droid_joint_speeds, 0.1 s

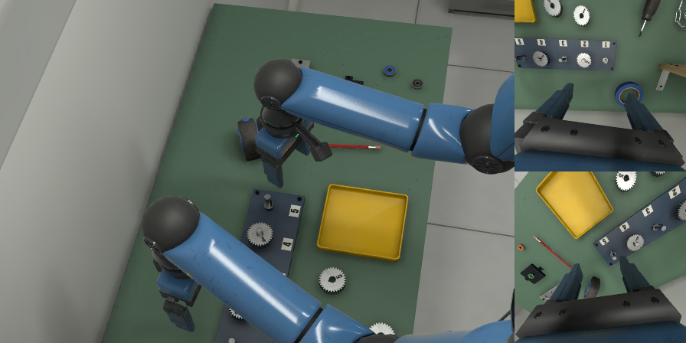R joints -2 12 87 0 -99 18, 507 -203 151, -1 -1 -100, 27 96 -1, 68. L joints -15 21 84 0 -105 15, 543 88 203, 0 0 -100, 0 100 0, 94. Torso joints 845. Camera 189 454 1315, 27 -46 -85, -93 -37 -9

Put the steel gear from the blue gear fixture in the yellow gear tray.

[-0.42, 0.21, -0.56, 0.01, 0.35, 0.70, 0.28, 0.00, 0.00, 0.00, 0.00, 0.00, 0.00, 0.00, 0.000]
